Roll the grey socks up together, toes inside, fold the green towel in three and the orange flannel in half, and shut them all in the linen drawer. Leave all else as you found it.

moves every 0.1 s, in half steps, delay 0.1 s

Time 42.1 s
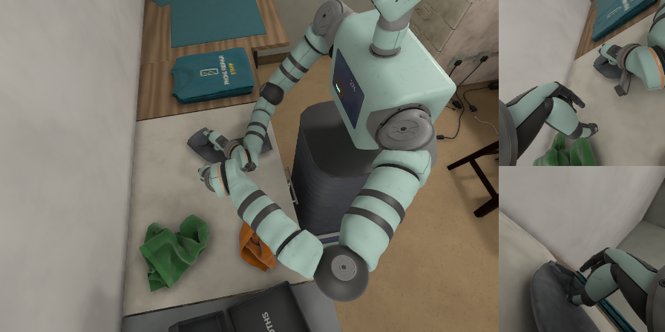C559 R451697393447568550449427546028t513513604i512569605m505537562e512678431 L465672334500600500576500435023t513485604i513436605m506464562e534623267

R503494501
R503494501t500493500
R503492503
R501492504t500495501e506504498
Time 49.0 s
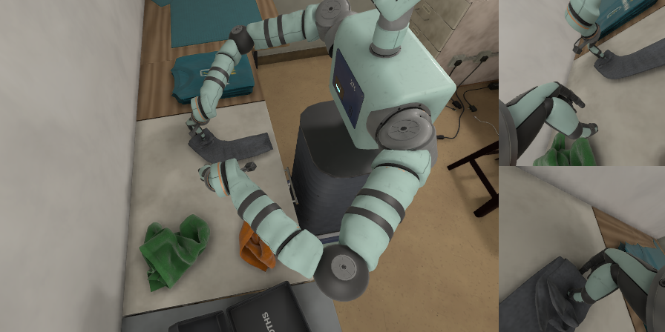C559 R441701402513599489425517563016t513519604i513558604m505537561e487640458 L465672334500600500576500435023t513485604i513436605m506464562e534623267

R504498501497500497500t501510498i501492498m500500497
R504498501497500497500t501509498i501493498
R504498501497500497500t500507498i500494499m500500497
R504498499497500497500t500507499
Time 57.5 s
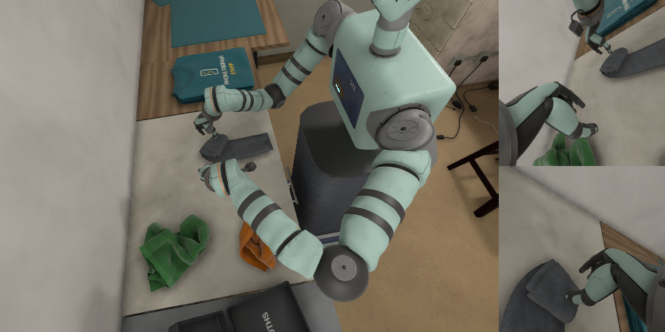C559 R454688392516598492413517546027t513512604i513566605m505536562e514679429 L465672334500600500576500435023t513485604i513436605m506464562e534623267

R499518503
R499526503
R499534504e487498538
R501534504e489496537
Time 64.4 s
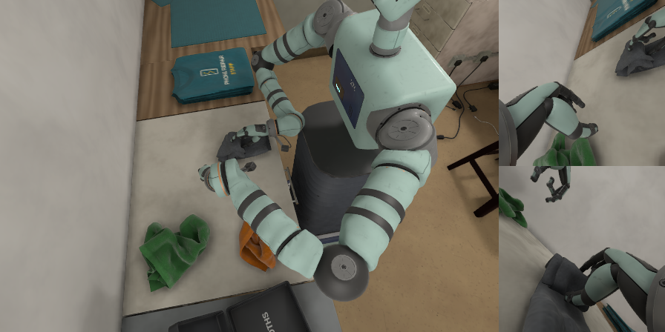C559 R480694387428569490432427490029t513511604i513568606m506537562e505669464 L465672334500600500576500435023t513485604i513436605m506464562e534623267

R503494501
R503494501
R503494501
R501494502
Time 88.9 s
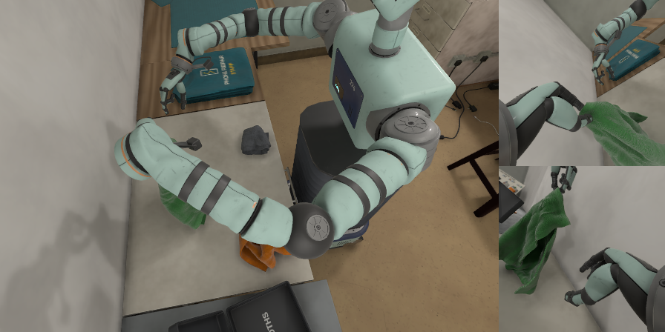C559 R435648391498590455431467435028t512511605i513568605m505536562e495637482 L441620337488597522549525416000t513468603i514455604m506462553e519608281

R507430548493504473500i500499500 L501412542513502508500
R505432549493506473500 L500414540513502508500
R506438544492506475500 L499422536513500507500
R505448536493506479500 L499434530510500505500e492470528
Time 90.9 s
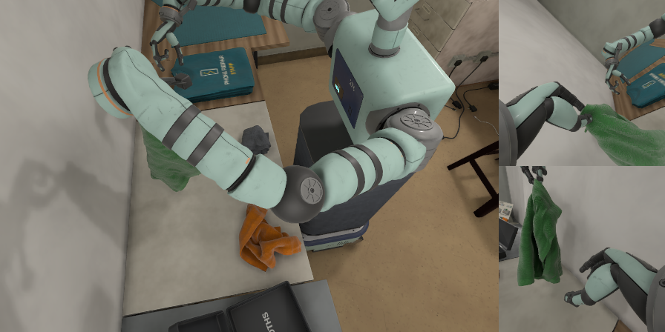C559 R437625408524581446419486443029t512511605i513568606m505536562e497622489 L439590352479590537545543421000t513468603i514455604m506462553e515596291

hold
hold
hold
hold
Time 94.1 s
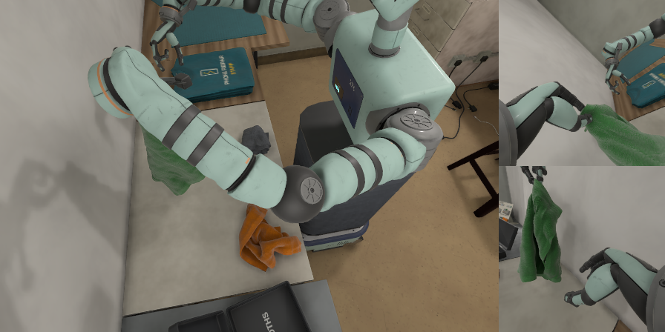C559 R437625408524581446419486443029t512511605i513568606m505536562e497622489 L439590352479590537545543421000t513468603i514455604m506462553e515596291

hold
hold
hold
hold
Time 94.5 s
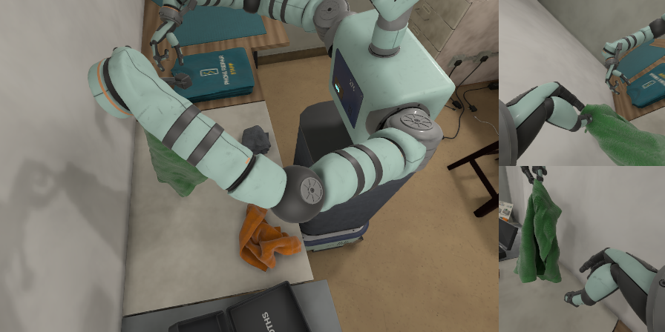C559 R437625408524581446419486443029t512511605i513568606m505536562e497622489 L439590352479590537545543421000t513468603i514455604m506462553e515596291

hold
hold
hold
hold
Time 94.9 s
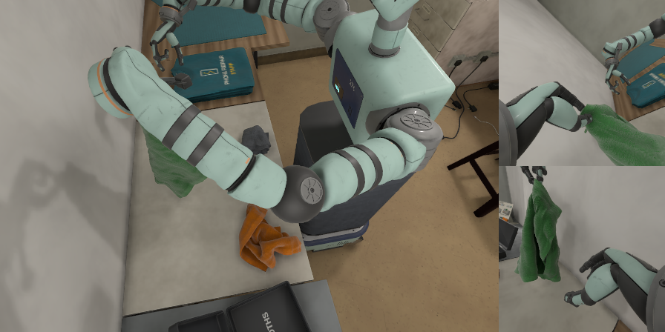C559 R437625408524581446419486443029t512511605i513568606m505536562e497622489 L439590352479590537545543421000t513468603i514455604m506462553e515596291

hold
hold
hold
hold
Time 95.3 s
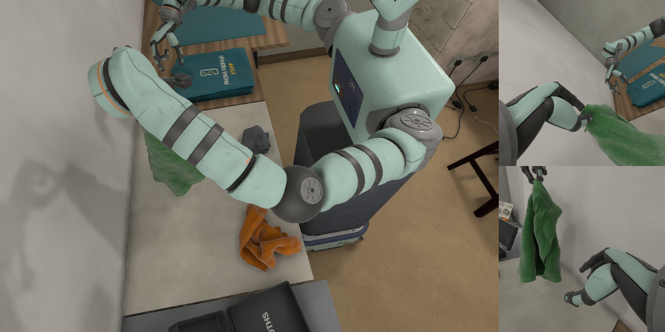C559 R437625408524581446419486443029t512511605i513568606m505536562e497622489 L439590352479590537545543421000t513468603i514455604m506462553e515596291

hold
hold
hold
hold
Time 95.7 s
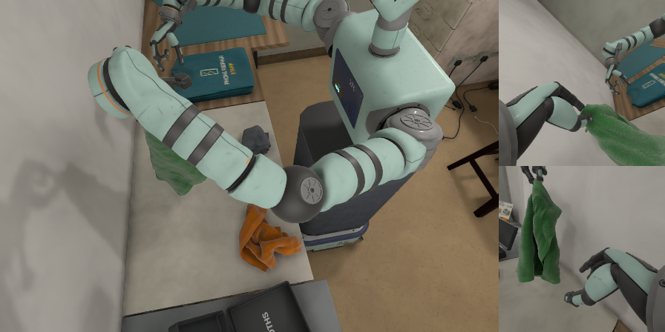C559 R437625408524581446419486443029t512511605i513568606m505536562e497622489 L439590352479590537545543421000t513468603i514455604m506462553e515596291

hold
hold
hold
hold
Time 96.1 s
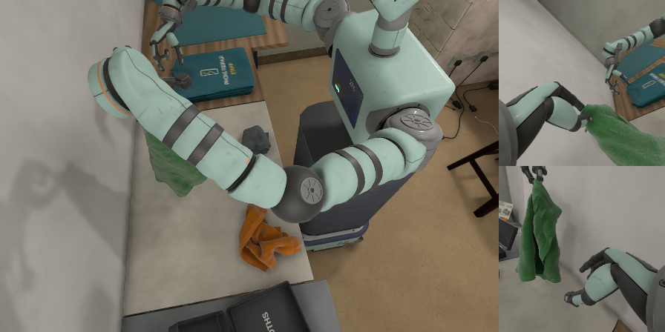C559 R437625408524581446419486443029t512511605i513568606m505536562e497622489 L439590352479590537545543421000t513468603i514455604m506462553e515596291

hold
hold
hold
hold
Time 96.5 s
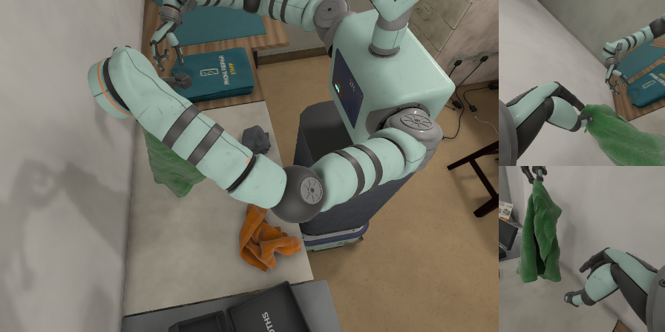C559 R437625408524581446419486443029t512511605i513568606m505536562e497622489 L439590352479590537545543421000t513468603i514455604m506462553e515596291

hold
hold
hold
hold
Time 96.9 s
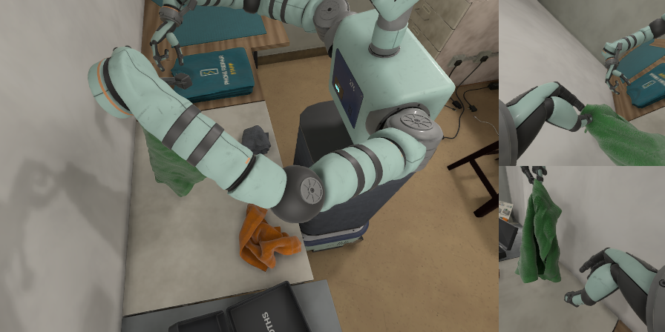C559 R437625408524581446419486443029t512511605i513568606m505536562e497622489 L439590352479590537545543421000t513468603i514455604m506462553e515596291

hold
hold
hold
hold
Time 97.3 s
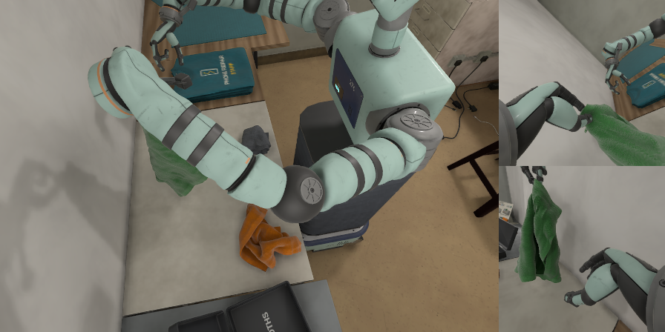C559 R437625408524581446419486443029t512511605i513568606m505536562e497622489 L439590352479590537545543421000t513468603i514455604m506462553e515596291

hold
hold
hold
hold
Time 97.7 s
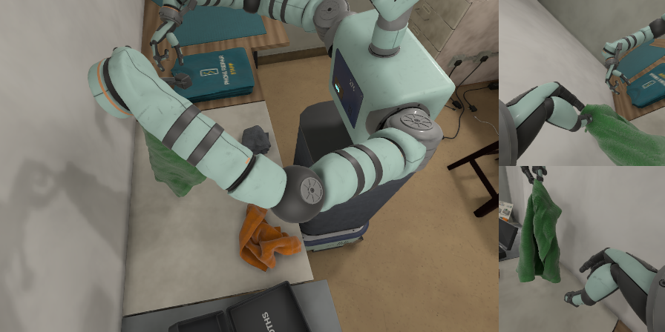C559 R437625408524581446419486443029t512511605i513568606m505536562e497622489 L439590352479590537545543421000t513468603i514455604m506462553e515596291

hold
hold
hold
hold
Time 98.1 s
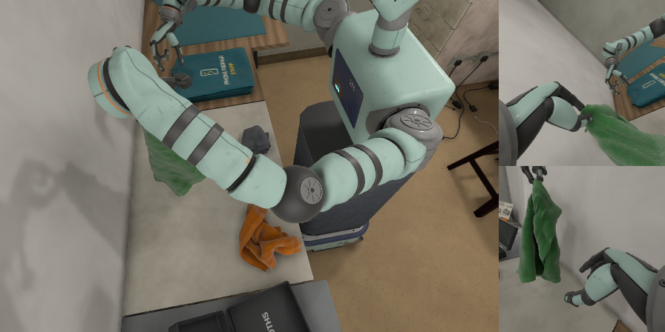C559 R437625408524581446419486443029t512511605i513568606m505536562e497622489 L439590352479590537545543421000t513468603i514455604m506462553e515596291

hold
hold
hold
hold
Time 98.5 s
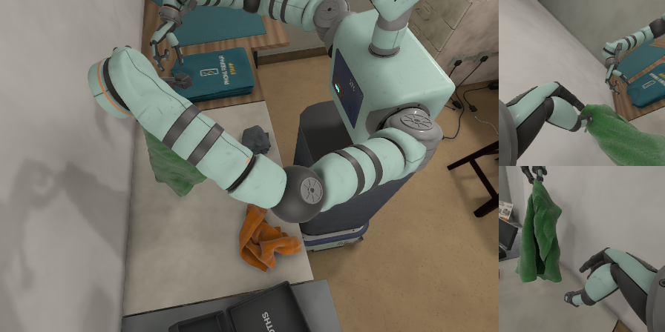C559 R437625408524581446419486443029t512511605i513568606m505536562e497622489 L439590352479590537545543421000t513468603i514455604m506462553e515596291

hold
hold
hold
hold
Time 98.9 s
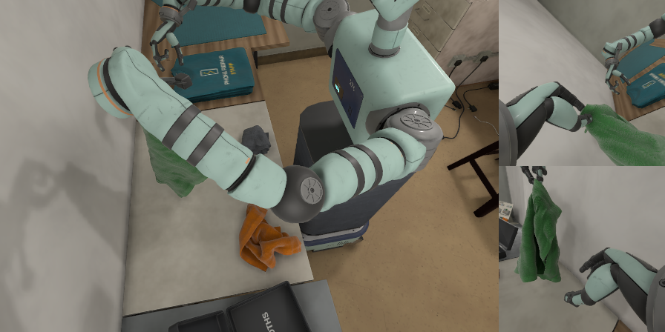C559 R437625408524581446419486443029t512511605i513568606m505536562e497622489 L439590352479590537545543421000t513468603i514455604m506462553e515596291

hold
Le490514509
Le479532519
Le473542527
Le474542531
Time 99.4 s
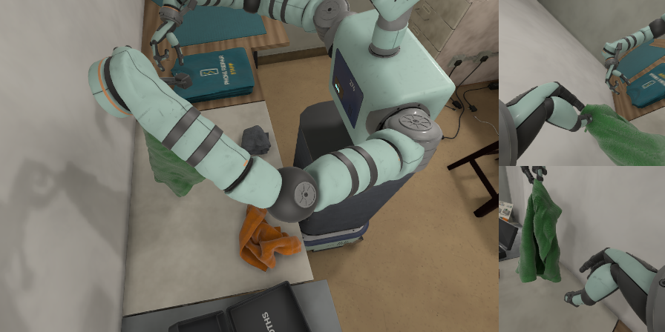C559 R437624408524581446419486443029t512511605i513568606m505536562e497622489 L439589352479590537545543421000t513468603i514455604m506462553e513600293

Le477536533
Le478532536
R505494496 Le479530540
R505488488497498499500 L508498499500504500500
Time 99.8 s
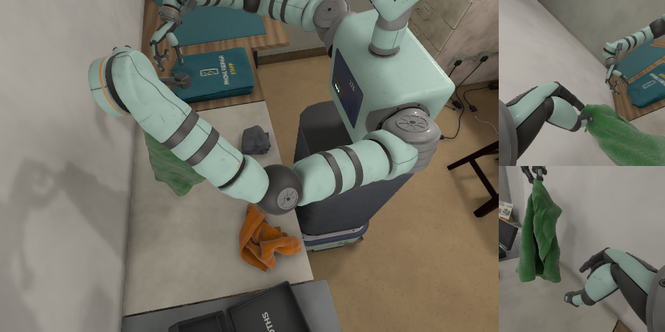C559 R437625408524581446419487443029t512511605i513568606m505536562e497622489 L439590352479590537545543421000t513468603i514455604m506462553e508608299

R505478475497496497500 L513496500498508501500
R508464460494494494500 L516496499498514501500
R510448444491490492500 L522496497500520500500
R512438431491488490500 L529494497500524500500
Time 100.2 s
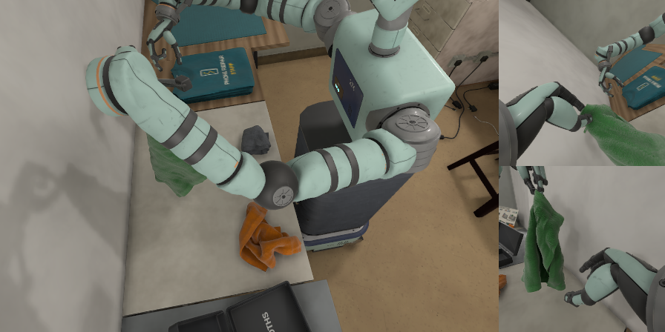C559 R438619402529578445421487441029t512511605i513568606m505536562e494620485 L442590353482591538538542418000t513468603i514455604m506462553e507610302

R513432422489488487500 L531494499500526500500
R512430420489488487500 L532496500500526500500
R513432422489488487500 L532496500500528500500
R512440433490490488500 L532494500500528500500
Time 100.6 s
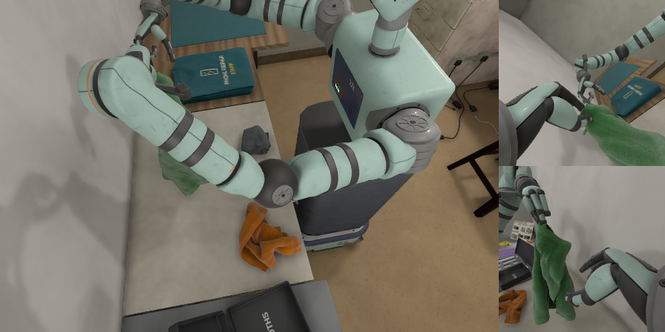C559 R440604385542570443426490434029t512511605i513568606m505536562e487614471 L448589353490591541521542412000t513468603i514455604m506462553e507609303

R510450446491492492500 L530494501500528500500
R509464462494494494500 L530494503500526500500
R507478477 L532496502500526500500
R505490490497498499500 L532496502499528498500
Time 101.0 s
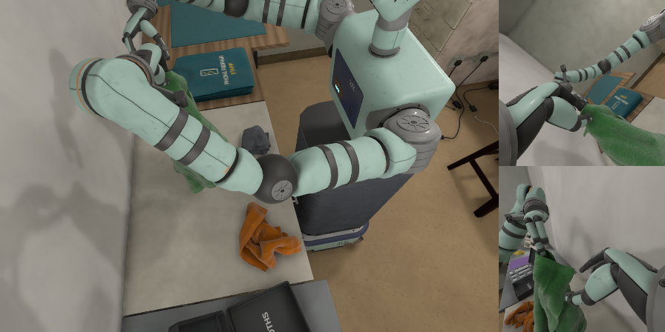C559 R442595374550564442429492430029t512511605i513568606m505536562e484608458 L454589353498591542502542409000t513468603i514455604m506462553e507607304

L530496503499526498500
L527496504500524500500
L522496503500520500500e491500532
L517496501500512500500e485512547
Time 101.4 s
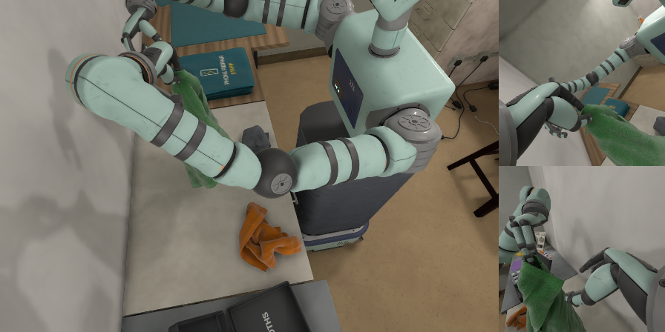C559 R442594373551564442430492429029t512511605i513568606m505536562e484607457 L460588353507591542485542411000t514468603i514455604m506462553e506605306

L509500501500506500500e488512542
R504496501
L503498501
L504496499500500500500
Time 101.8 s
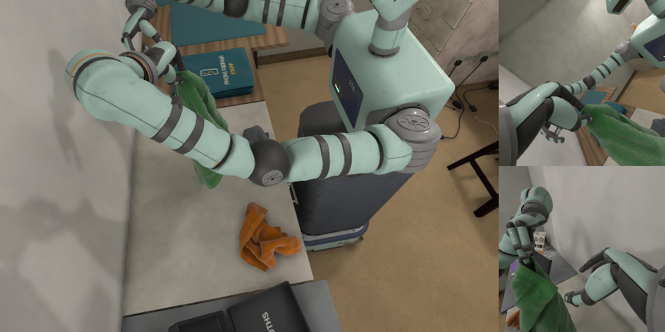C559 R442594373551564442430491429029t512511605i513568606m505536562e484607457 L461589354508591542481542411000t514468603i514455604m506462553e504607313

hold
hold
L504498501
hold
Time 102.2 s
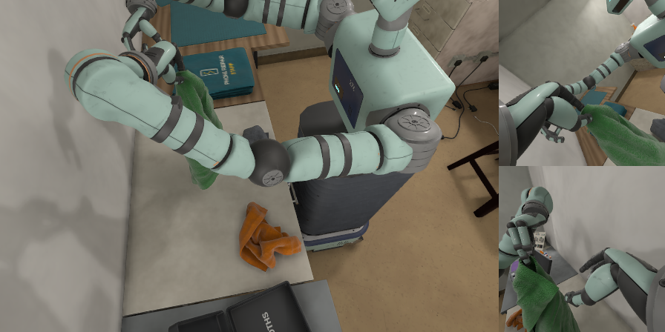C559 R442594373551564442430491429029t512511605i513568606m505536562e484607457 L461589353509590542481543411000t514468603i514455604m506462553e504607313

hold
hold
hold
hold
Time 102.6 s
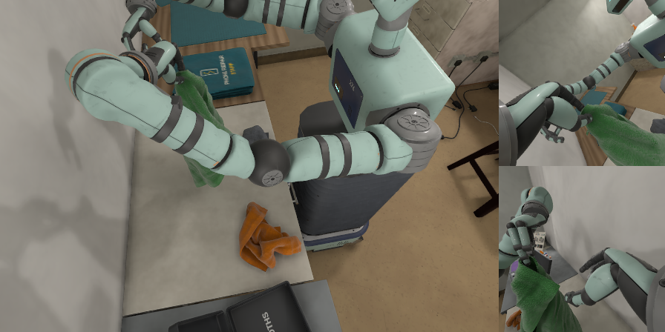C559 R442594373551564442430491429029t512511605i513568606m505536562e484607457 L461589354509590542482543411000t514468603i514455604m506462553e504607313

hold
hold
hold
hold
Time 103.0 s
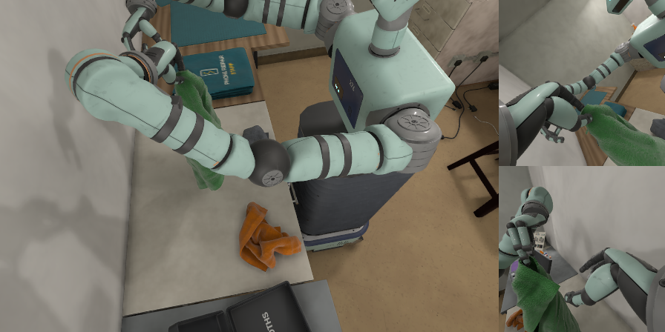C559 R442594373551564442430491429029t512511605i513568606m505536562e484607457 L461589354509590542482543411000t514468603i514455604m506462553e504607313

hold
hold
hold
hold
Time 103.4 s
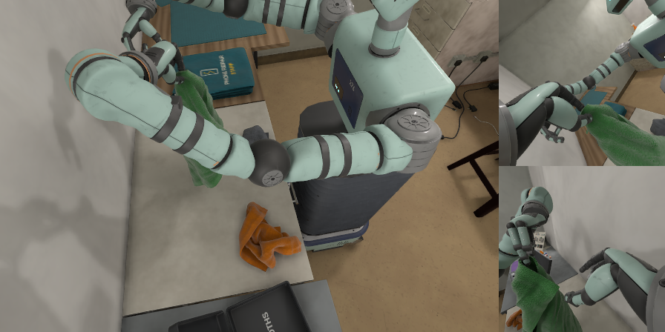C559 R442594373551564442430491429029t512511605i513568606m505536562e484607457 L461589353509591542482543411000t514468603i514455604m506462553e504607313

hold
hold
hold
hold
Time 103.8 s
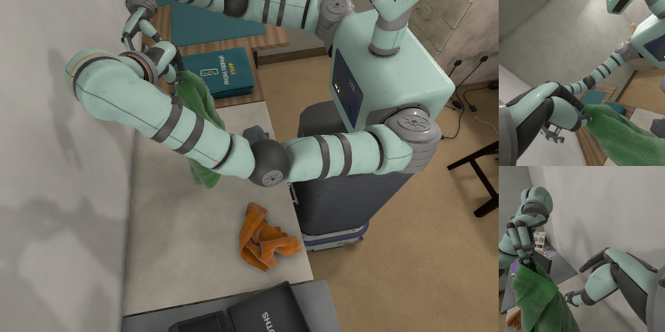C559 R442594373551564442430491429029t512511605i513568606m505536562e484607457 L461589354509591542482543411000t514468603i514455604m506462553e504607313

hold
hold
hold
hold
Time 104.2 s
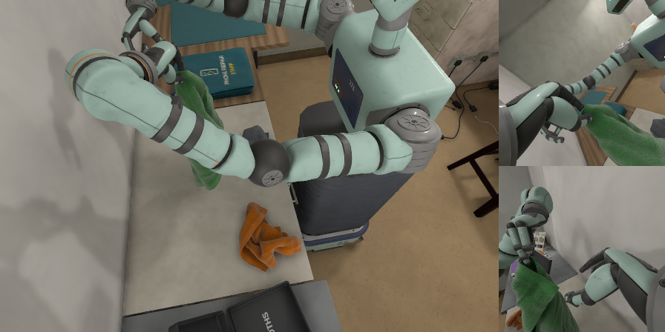C559 R442594373551564442430491429029t512511605i513568606m505536562e484607457 L461589354509591542482543411000t514468603i514455604m506462553e504607313

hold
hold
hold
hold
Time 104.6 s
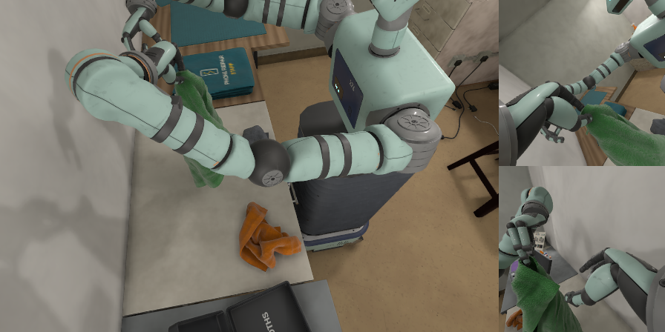C559 R442594373551564442430491429029t512511605i513568606m505536562e484607457 L461589354509590542482543411000t514468603i514455604m506462553e504607313

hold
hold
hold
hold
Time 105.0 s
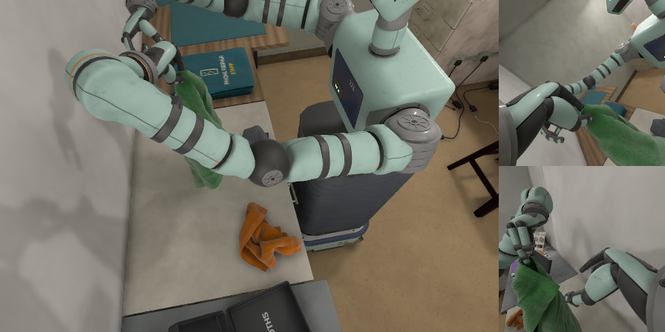C559 R442594373551564442430491429029t512511605i513568606m505536562e484607457 L461589354509591542482543411000t514468603i514455604m506462553e504607313

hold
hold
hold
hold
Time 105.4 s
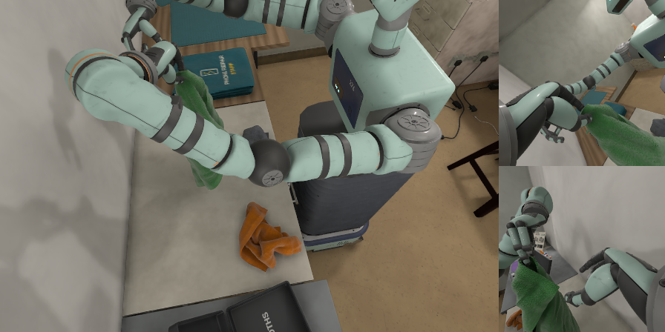C559 R442594373551564442430491429029t512511605i513568606m505536562e484607457 L461589354509591542482543411000t514468603i514455604m506462553e504607313

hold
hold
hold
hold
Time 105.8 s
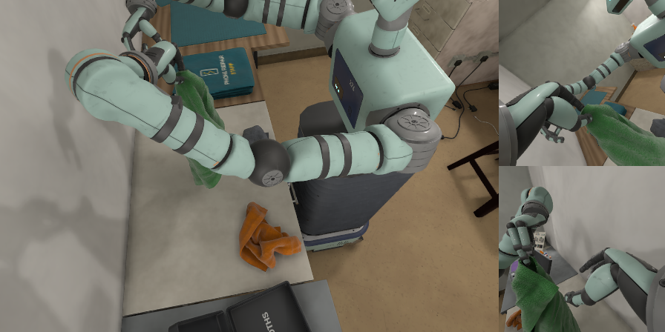C559 R442594373551564442430491429029t512511605i513568606m505536562e484607457 L461589354509591542482543411000t514468603i514455604m506462553e504607313

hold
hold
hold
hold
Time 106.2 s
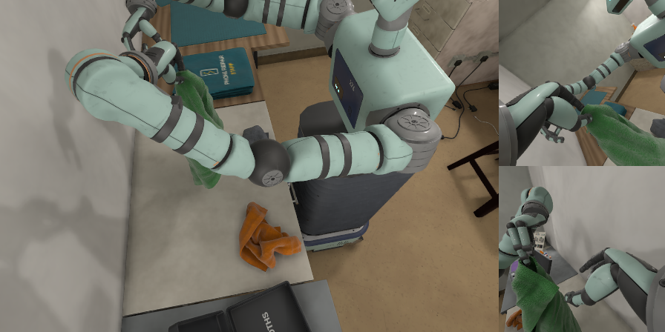C559 R442594373551564442430491429029t512511605i513568606m505536562e484607457 L461589354509591542481543411000t514468603i514455604m506462553e504607313

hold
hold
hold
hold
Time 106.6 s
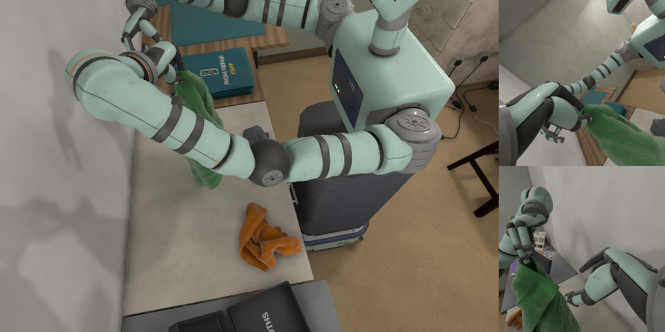C559 R442594373551564442430491429029t512511605i513568606m505536562e484607457 L461589354509591542482543411000t514468603i514455604m506462553e504607313

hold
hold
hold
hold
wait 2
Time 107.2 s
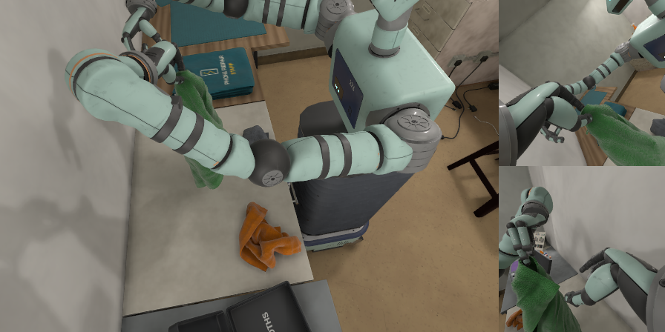C559 R442594373551564442430491429029t512511605i513568606m505536562e484607457 L461589354509591542481543411000t514468603i514455604m506462553e504607313

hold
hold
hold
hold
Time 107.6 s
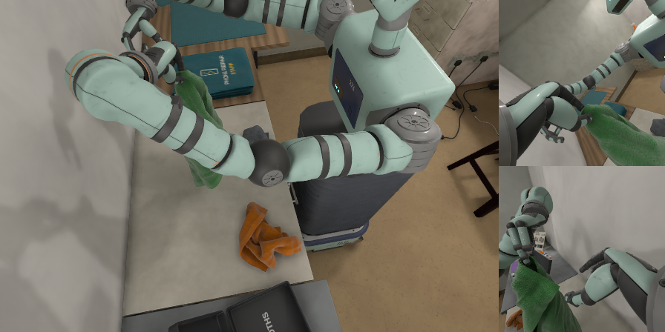C559 R442594373551564442430491429029t512511605i513568606m505536562e484607457 L461589354509591542481543411000t514468603i514455604m506462553e504607313

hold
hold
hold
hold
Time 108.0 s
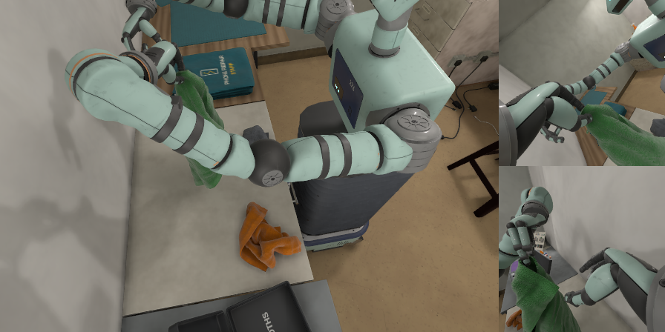C559 R442594373551564442430491429029t512511605i513568606m505536562e484607457 L461589354509591542482543411000t514468603i514455604m506462553e504607313

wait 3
R506498498502500499500t500505500i500495500
R507502496505498496500
R510504493508496493500i500495500
R515506489512494492500
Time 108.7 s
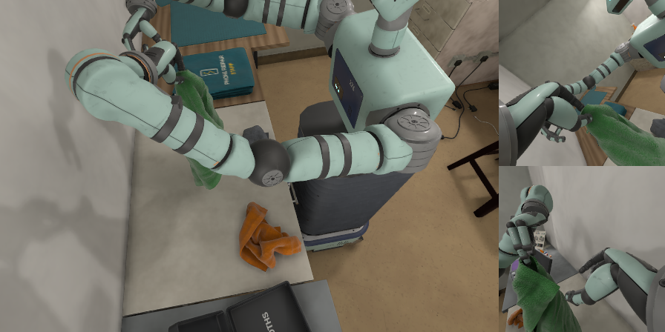C559 R443595373552564443430494429025t512513605i513565606m505536562e484607456 L461589354509591542482543411000t514468603i514455604m506462553e504607313

R519510488516490491500t501506499i501493499m500500499
R520512485517490488500t500501500i500498500m501500500
R522512483517490488500t500506499i500493499m500500499
R524512484514492491500t500499500i500502500m500500501
